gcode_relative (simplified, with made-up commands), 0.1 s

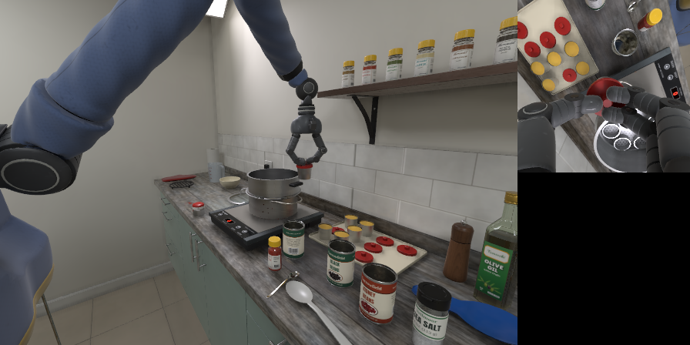R 138 -972 308, 0 0 -100, 35 94 0, 1, tips 0 -13 157, 15 13 160, -15 8 159. Base. Camera -575 -478 468, 90 -38 -22, -40 -92 -3

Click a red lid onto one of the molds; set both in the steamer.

G91 G1 X22.5 Y4.7 Z-0.3 A-0.3 B0.2 C3.9 S0.0
